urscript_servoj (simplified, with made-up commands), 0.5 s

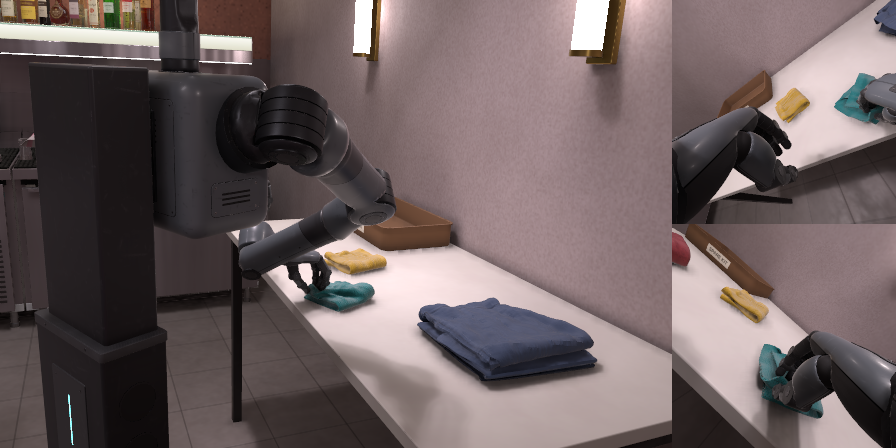R joints 64 7 -108 84 14 -93 131, 498 104 838, 32 -9 -94, 91 -26 34, 12, tips 17 33 123, 25 61 125, 6 62 124, -14 61 121. L joints -7 62 -5 131 47 -65 24, 492 309 991, 0 0 -100, -97 25 0, 26, tips 17 -26 124, 25 -68 125, 6 -68 125, -14 -68 121. Torso joints 728. Base. Camera -556 -853 1367, 74 62 -25, 65 -76 4
right: servoj([1.1197, 0.1228, -1.8799, 1.4608, 0.2461, -1.6279, 2.2834])
right: rq_move(224)
right: set_thumb([0.017, 0.033, 0.123])
right: set_index([0.025, 0.061, 0.125])
right: set_middle([0.006, 0.062, 0.124])
right: set_ring([-0.014, 0.061, 0.121])
left: servoj([-0.1180, 1.0890, -0.0906, 2.2793, 0.8224, -1.1294, 0.4133])
left: rq_move(187)
left: set_thumb([0.017, -0.026, 0.124])
left: set_index([0.025, -0.068, 0.125])
left: set_middle([0.006, -0.068, 0.125])
left: set_ring([-0.014, -0.068, 0.121])
set_torso([0.728])
set_base([0.000, 0.000, 0.0000])

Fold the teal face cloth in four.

right: servoj([1.1239, 0.1484, -1.8502, 1.4913, 0.2718, -1.6026, 2.2535])
right: rq_move(186)
right: set_thumb([0.017, 0.025, 0.123])
right: set_index([0.025, 0.068, 0.125])
right: set_middle([0.006, 0.068, 0.124])
right: set_ring([-0.014, 0.068, 0.121])
left: rq_move(188)
set_base([0.000, 0.000, 0.0003])
